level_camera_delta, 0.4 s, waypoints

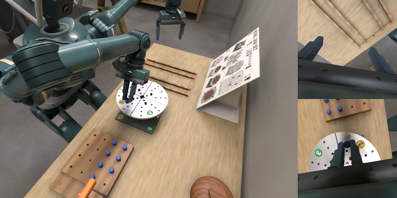R -57 468 422, -18 90 -40, -91 0 41, 14. L 122 414 796, 1 100 1, -99 1 -15, 106. Base. Camera 617, 4 75 67, 100 -5 0

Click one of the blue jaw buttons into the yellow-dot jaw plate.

R500507499500500500486 L500500500
